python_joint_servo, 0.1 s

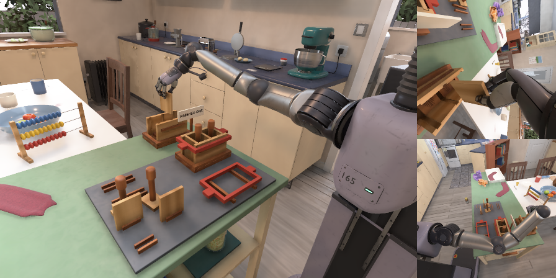R joints 134 106 83 60 -94 -79 -71, 297 -697 199, 10 -37 -92, 97 26 0, 7, tips 12 26 105, 18 45 106, 3 46 105, -10 47 102. Torso joints 745. Base. Camera 601 182 514, -44 -76 -48, -88 48 5
arm.servo_j([2.334, 1.843, 1.452, 1.047, -1.636, -1.385, -1.238])
arm.gripper.move(0.007)
arm.move_thumb(0.012, 0.026, 0.105)
arm.move_index(0.018, 0.045, 0.106)
arm.move_middle(0.003, 0.046, 0.105)
arm.move_ring(-0.010, 0.047, 0.102)
torso.move(0.745)
base.move(0.000, 0.000, 0.000)

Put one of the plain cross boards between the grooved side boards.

arm.servo_j([2.330, 1.849, 1.410, 1.002, -1.613, -1.332, -1.280])
arm.gripper.move(0.000)
arm.move_thumb(0.013, 0.031, 0.104)
arm.move_index(0.017, 0.041, 0.105)
arm.move_middle(0.004, 0.046, 0.104)
arm.move_ring(-0.010, 0.046, 0.102)
